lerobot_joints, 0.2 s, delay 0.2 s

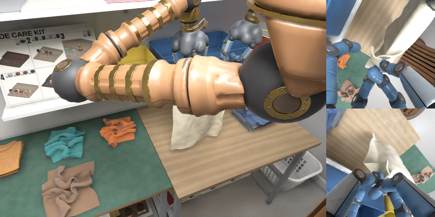R joints 39 77 -77 126 82 -97 -6, 552 -46 504, 8 17 -98, 0 98 17, 1, tips 0 -5 175, -21 0 142, 0 15 178, -72 0 179. L joints 52 75 -76 129 84 -100 153, 553 146 504, 9 -17 -98, -20 -97 15, 0, tips 0 11 181, 72 0 179, 6 -9 176, 21 0 143. Torso joints 574. Base. Camera -108 506 920, 73 -27 -64, -34 -94 1
{"right_j1.pos": 38.9, "right_j2.pos": 76.9, "right_j3.pos": -77.2, "right_j4.pos": 126.0, "right_j5.pos": 82.4, "right_j6.pos": -97.4, "right_j7.pos": -5.6, "right_grip.pos": 0, "right_thumb_x.pos": 0.0, "right_thumb_y.pos": -4.9, "right_thumb_z.pos": 174.8, "right_index_x.pos": -20.7, "right_index_y.pos": 0.0, "right_index_z.pos": 141.6, "right_middle_x.pos": 0.0, "right_middle_y.pos": 15.4, "right_middle_z.pos": 177.6, "right_ring_x.pos": -71.9, "right_ring_y.pos": 0.2, "right_ring_z.pos": 179.0, "left_j1.pos": 51.6, "left_j2.pos": 74.6, "left_j3.pos": -75.9, "left_j4.pos": 129.1, "left_j5.pos": 83.9, "left_j6.pos": -99.7, "left_j7.pos": 153.2, "left_grip.pos": 0, "left_thumb_x.pos": 0.0, "left_thumb_y.pos": 10.7, "left_thumb_z.pos": 181.2, "left_index_x.pos": 71.8, "left_index_y.pos": 0.0, "left_index_z.pos": 179.0, "left_middle_x.pos": 6.0, "left_middle_y.pos": -8.8, "left_middle_z.pos": 175.8, "left_ring_x.pos": 20.5, "left_ring_y.pos": 0.1, "left_ring_z.pos": 142.6, "t1.pos": 573.8, "forward.pos": 0.0, "left.pos": 0.0, "turn_left.pos": 0.0}

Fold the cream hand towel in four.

{"right_j1.pos": 39.0, "right_j2.pos": 77.0, "right_j3.pos": -77.0, "right_j4.pos": 126.0, "right_j5.pos": 82.6, "right_j6.pos": -97.5, "right_j7.pos": -5.6, "right_grip.pos": 0, "right_thumb_x.pos": 0.0, "right_thumb_y.pos": 4.7, "right_thumb_z.pos": 168.5, "right_index_x.pos": -20.3, "right_index_y.pos": 0.0, "right_index_z.pos": 142.3, "right_middle_x.pos": -0.3, "right_middle_y.pos": 2.3, "right_middle_z.pos": 170.5, "right_ring_x.pos": -71.9, "right_ring_y.pos": 0.2, "right_ring_z.pos": 179.0, "left_j1.pos": 51.6, "left_j2.pos": 74.6, "left_j3.pos": -75.6, "left_j4.pos": 129.1, "left_j5.pos": 84.0, "left_j6.pos": -99.8, "left_j7.pos": 154.8, "left_grip.pos": 0, "left_thumb_x.pos": 0.0, "left_thumb_y.pos": -2.6, "left_thumb_z.pos": 174.0, "left_index_x.pos": 71.6, "left_index_y.pos": 0.0, "left_index_z.pos": 179.0, "left_middle_x.pos": 0.4, "left_middle_y.pos": 3.4, "left_middle_z.pos": 168.6, "left_ring_x.pos": 20.6, "left_ring_y.pos": 0.1, "left_ring_z.pos": 142.6, "t1.pos": 574.0, "forward.pos": 0.2, "left.pos": 0.0, "turn_left.pos": 0.0}
